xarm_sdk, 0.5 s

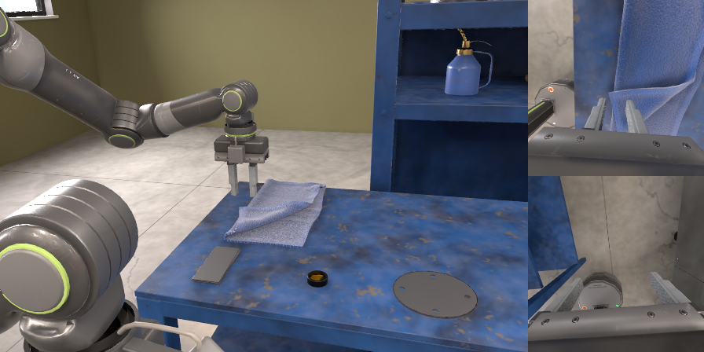R 641 -234 114, 0 0 -100, 0 -100 0, 110. L 490 477 63, 0 0 -100, 100 3 0, 32. Camera 830 -433 453, -29 89 -35, 96 29 -4
right.set_servo_cartesian([640.8, -233.9, 114.1, 179.9, 0.1, 0.0])
right.set_gripper_position(850)
left.set_servo_cartesian([490.3, 477.0, 63.4, -179.9, 0.0, 91.7])
left.set_gripper_position(250)

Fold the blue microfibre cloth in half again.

right.set_servo_cartesian([640.8, -234.1, 114.0, 179.9, 0.1, 0.0])
left.set_servo_cartesian([491.3, 474.7, 25.7, -179.9, 0.0, 91.7])
left.set_gripper_position(283)
